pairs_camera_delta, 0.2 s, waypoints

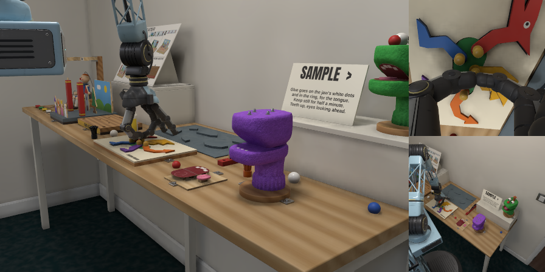R -206 7 1243, 3 97 25, 71 -19 67, 0, tips 0 -12 156, 30 115 164, 0 7 158, -30 116 165. Camera 313, -1 -97 -22

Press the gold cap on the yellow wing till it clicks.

position x=+0 y=+18 z=+3 rotation rx=-0.1 ry=+0.0 rz=+0.0 thumb thumb_x=+0 thumb_y=+0 thumb_z=+2 index index_x=+0 index_y=+0 index_z=+0 middle middle_x=+0 middle_y=-2 middle_z=+1 ring ring_x=+0 ring_y=-1 ring_z=+0
